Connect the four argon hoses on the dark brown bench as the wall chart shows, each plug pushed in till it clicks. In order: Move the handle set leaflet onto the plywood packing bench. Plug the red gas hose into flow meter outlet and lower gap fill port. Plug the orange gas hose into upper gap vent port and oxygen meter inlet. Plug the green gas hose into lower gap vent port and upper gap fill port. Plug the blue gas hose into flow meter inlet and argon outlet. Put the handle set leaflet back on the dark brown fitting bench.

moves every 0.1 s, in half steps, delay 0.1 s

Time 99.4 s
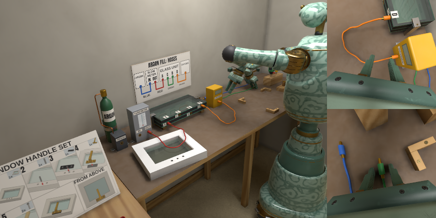C525 R683682718545586522543500410038e716604674 L600650621451587490481500598038e589572572

R502498500500500500462
hold
hold
R500498498
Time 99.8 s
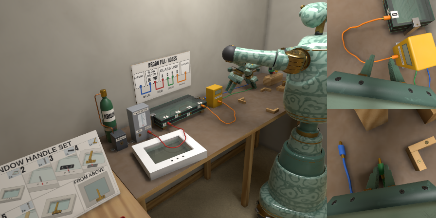C525 R683682718545586522543500410014e716604674 L600650621451587490481500598038e589572572

hold
hold
hold
R500466500 L511504516
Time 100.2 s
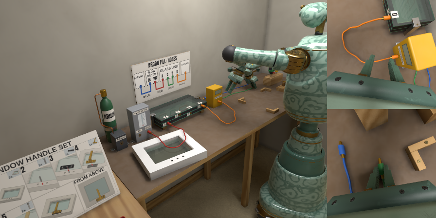C525 R683682718545586522543500410014e716604674 L600650621451587490481500598038e589572572

R502434500 L521508535500502500500
R509420496498498500500 L527510546
R520428486498496498500 L527510546500504500500
R534436476500496498500e557448536 L524508544
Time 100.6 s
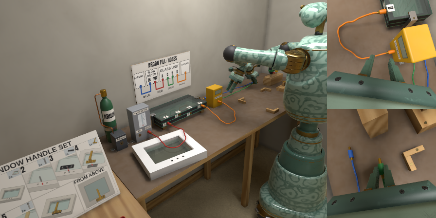C525 R684670717545587523544500410014e720595679 L604652628451587491482500598038e592573579

R545444466500494500500 L524508542
R552448460498494500500 L526510544500502500500
R554448460498494498500 L526510544502504500500
R553450458498494498500 L524510544502504500500
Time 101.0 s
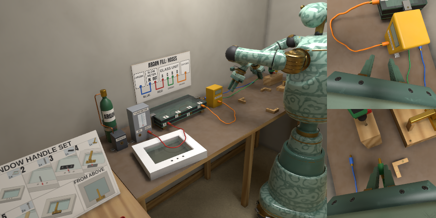C525 R692660711543587525548501412014e734584686 L609653636451587491483501599038e598575588

R551450458500492498500 L522510543
R553448458500492498500 L524510544500504500500
R554448460500494498500 L526508544
R554450460498494500500 L524508544
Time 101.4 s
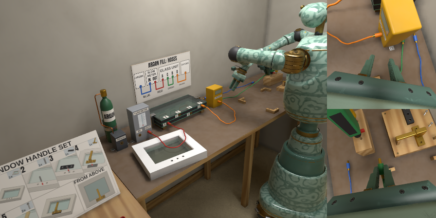C525 R704648702542586527554500416014e746575689 L614656647451587493486500599038e604578595

R554450460498494500500 L524510544502502502500
R553448458500492498500 L524510544502504502500
R553448458500492498500 L524510542500504500500
R551450458500494498500 L524510542500504500500
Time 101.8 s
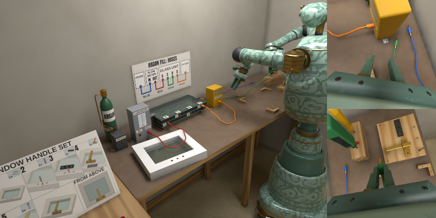C525 R715638693540586530559501419014e759567688 L619658657450587494488500599038e612581602

R552450460500494498500 L524508544
R552448460500492498500 L524506542502504500500
R554448460498492500500 L524504540
R553450458498494500500 L521502539500504500500
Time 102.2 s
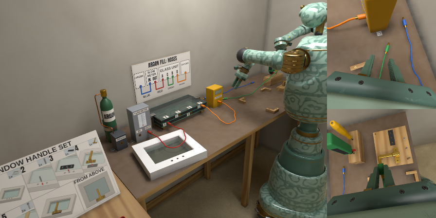C525 R726628685539586532563500422014e770560686 L624660666450587495490500599038e620584608

R550454461500494498500 L521500535500506500500
R532470476 L512498522
hold
R500498498
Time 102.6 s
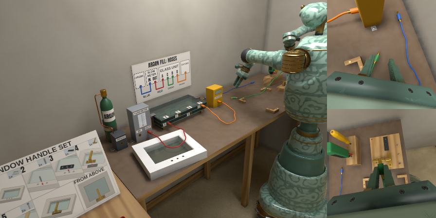C525 R734620679538586533566500425014e780555682 L627660672450587496492500600038e628586612

R498498498 L500500500
hold
hold
hold
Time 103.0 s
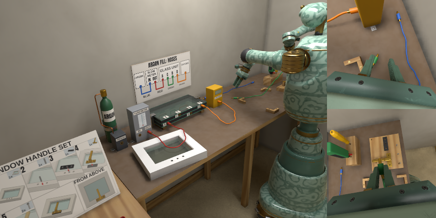C525 R734620679538586533566500425014e780555682 L627660672450587496492500600038e628586612

L501526492500514502500e484518489
Re503508504 L503554485500528502500
L505568481500532500500
L505566485500526500500
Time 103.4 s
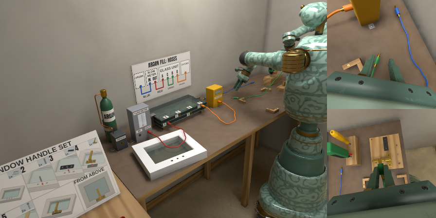C525 R734620679538586533566500425014e780556682 L628667670450586503505500600038e625590610

L502566489500516500500
L503564495
L502550498500502500500
L502534498
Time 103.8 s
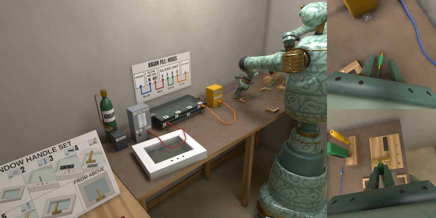C525 R734620679538586533566500425014e780556682 L628681668450586507515500599038e625598609

L500516498
hold
L500500500502500500462
hold
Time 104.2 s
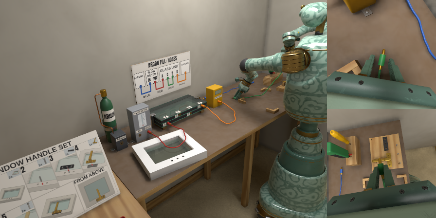C525 R734620679538586533566500425014e780556682 L628684668450586507515500599037e626601608

R500500500
hold
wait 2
R476504502500484500500 L500478502
R450510505500470500500 L498456502
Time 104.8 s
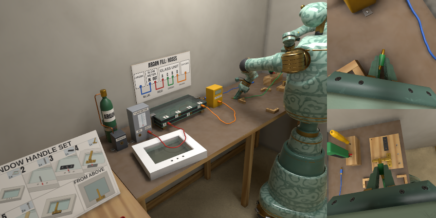C525 R734620679538586533566500425014e780556682 L628684668450586508515500599014e626601608

R438514503500462500500 L496444499500502498500
R437514501498462502500 L495446495498504498500
R440514503498462502500 L494448491498508500500
R440514505500464502500 L489452486500512500500
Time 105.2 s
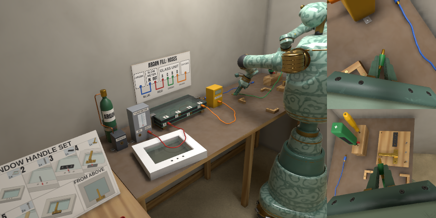C525 R723623680530586541582499443014e770556684 L628674668451587509517500599014e622593608

R438514503500464502500 L482456479500516500500
R435512502500462502500 L477460474500520500500e452468470
R437512501500462500500 L476462470498524500500
R440512503500462500500 L474462470500524500500
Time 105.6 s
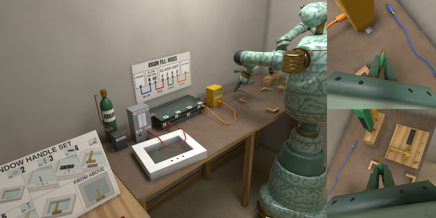C525 R710626681517586547594500466014e762556685 L625665664452587514528500596014e613585603

R440514503498464502500 L474462470500524500500
R440514503498464502500 L474462468500524500500
R439514501500462502500 L476462468498526500500
R437512501500462502500 L476462468498526500500
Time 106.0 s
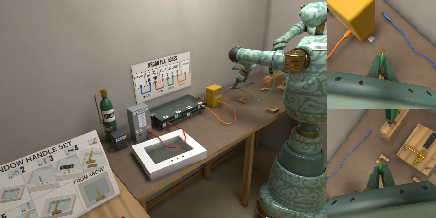C525 R697629682504587550600500492014e755558686 L619657658456587523545499589014e603578594

R437512501500464502500 L474462468500524502500
R439514501500464500500 L474462468500524502500
R439514499500462500500 L476462470500524500500
R441514498500462500500 L476462470500526500500
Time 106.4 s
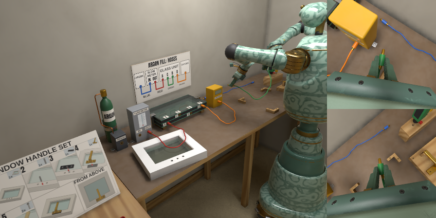C525 R683632682491587549598500519014e749560686 L614649651460586531561500580014e595571583

R441512498500464502500 L476460468500526500500
R439512499498464502500 L476460468500524500500
R439514499498462502500 L476462468498524500500
R443512500500464502500 L478466469498522500500
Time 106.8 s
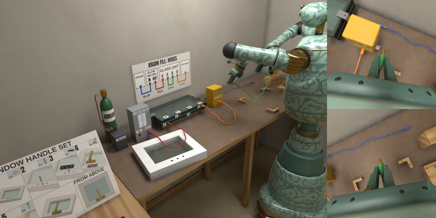C525 R670635682478587545590500544014e744563686 L609641645467586538574499567014e589566569

R465506500500478502500 L486478480500514500500
R487500498
hold
R502500502500500500500
